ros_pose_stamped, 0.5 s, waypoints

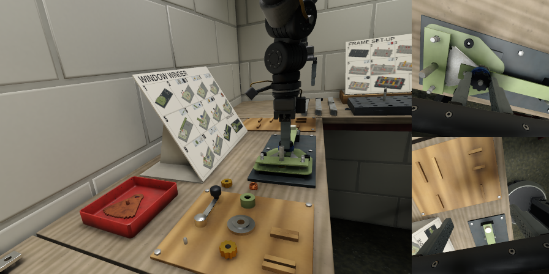R 484 -323 1032, 0 0 -100, -98 -20 0, 100. L 422 -19 917, 0 0 -100, 25 -97 0, 31. Base. Camera 236 549 1126, 59 -75 -29, -80 -59 -11
right_pose: {position: {x: 0.4845, y: -0.3233, z: 1.0324}, orientation: {x: -0.776, y: 0.631, z: 0.001, w: 0.001}}
right_gripper: {position: 0.1002}
left_pose: {position: {x: 0.4219, y: -0.0193, z: 0.9174}, orientation: {x: 0.992, y: 0.127, z: 0.000, w: 0.001}}
left_gripper: {position: 0.0307}
base: {forward: 0.0000, left: 0.0000, turn_left: 0.000}

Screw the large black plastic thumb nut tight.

right_pose: {position: {x: 0.4844, y: -0.3229, z: 1.0327}, orientation: {x: -0.776, y: 0.631, z: 0.001, w: 0.001}}
left_pose: {position: {x: 0.4214, y: -0.0189, z: 0.9172}, orientation: {x: 0.992, y: 0.123, z: -0.003, w: -0.003}}
left_gripper: {position: 0.0427}
